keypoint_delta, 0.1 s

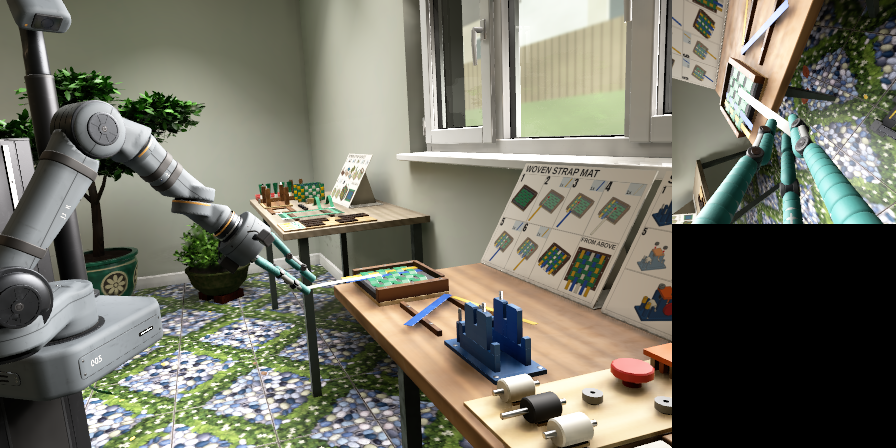R -93 315 1067, 66 70 27, 0 36 -93, 23. Base. Camera 384, -1 17 98, 100 8 0

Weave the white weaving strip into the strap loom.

R463502529504504486500500494 B500500500
